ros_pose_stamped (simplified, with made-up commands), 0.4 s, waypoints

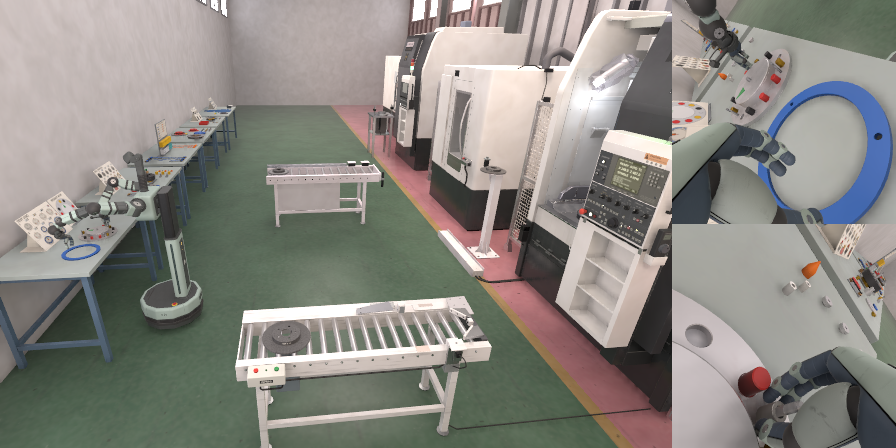R 486 -154 880, 0 0 -100, 21 -98 0, 14, tips 13 24 104, 21 49 105, 5 53 105, -9 36 47. L 503 406 967, -1 -1 -100, 0 100 -1, 41, tips 13 -12 104, 20 -66 105, 5 -67 105, -8 -34 56. Base. Camera -1120 3157 2307, -12 -91 -41, -99 12 1
right_pose: {position: {x: 0.4856, y: -0.1538, z: 0.8799}, orientation: {x: -0.995, y: -0.104, z: 0.002, w: 0.001}}
right_gripper: {position: 0.0138}
right_thumb: {thumb_x: 0.0125, thumb_y: 0.0244, thumb_z: 0.1040}
right_index: {index_x: 0.0209, index_y: 0.0488, index_z: 0.1055}
right_middle: {middle_x: 0.0047, middle_y: 0.0527, middle_z: 0.1052}
right_ring: {ring_x: -0.0087, ring_y: 0.0359, ring_z: 0.0470}
left_pose: {position: {x: 0.5029, y: 0.4062, z: 0.9673}, orientation: {x: 0.002, y: -1.000, z: 0.003, w: 0.006}}
left_gripper: {position: 0.0414}
left_thumb: {thumb_x: 0.0127, thumb_y: -0.0125, thumb_z: 0.1043}
left_index: {index_x: 0.0197, index_y: -0.0663, index_z: 0.1050}
left_middle: {middle_x: 0.0052, middle_y: -0.0665, middle_z: 0.1051}
left_ring: {ring_x: -0.0084, ring_y: -0.0340, ring_z: 0.0556}
base: {forward: 0.0000, left: 0.0000, turn_left: 0.000}

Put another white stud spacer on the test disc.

right_pose: {position: {x: 0.4844, y: -0.1638, z: 0.9299}, orientation: {x: -0.995, y: -0.105, z: -0.001, w: 0.001}}
right_gripper: {position: 0.0240}
right_thumb: {thumb_x: 0.0125, thumb_y: 0.0207, thumb_z: 0.1041}
right_index: {index_x: 0.0199, index_y: 0.0576, index_z: 0.1050}
right_middle: {middle_x: 0.0047, middle_y: 0.0570, middle_z: 0.1051}
right_ring: {ring_x: -0.0087, ring_y: 0.0348, ring_z: 0.0536}
left_pose: {position: {x: 0.5028, y: 0.4070, z: 0.9681}, orientation: {x: 0.002, y: -1.000, z: 0.003, w: 0.006}}
left_gripper: {position: 0.0417}
left_thumb: {thumb_x: 0.0128, thumb_y: -0.0120, thumb_z: 0.1041}
left_index: {index_x: 0.0197, index_y: -0.0670, index_z: 0.1055}
left_ring: {ring_x: -0.0084, ring_y: -0.0333, ring_z: 0.0552}
base: {forward: 0.0007, left: 0.0008, turn_left: 0.000}
